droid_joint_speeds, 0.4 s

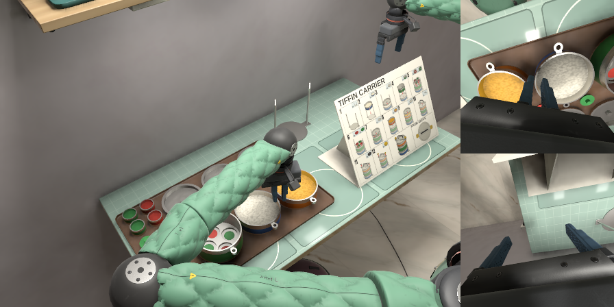R joints 111 69 -99 100 -81 100 -149, 732 -520 240, 0 0 -100, 1 100 0, 110. L joints 100 51 -100 128 -87 84 -135, 599 160 87, 0 0 -100, 53 85 0, 16. Torso joints 539. Base. Camera 65 690 946, 61 -42 -67, -62 -78 -8

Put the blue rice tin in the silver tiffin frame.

[0.00, 0.00, 0.00, 0.00, 0.00, 0.00, 0.00, 0.00, -0.04, -0.01, -0.02, 0.00, -0.05, -0.02, 0.02, 0.86, 0.000, 0.000, 0.000, 0.000]
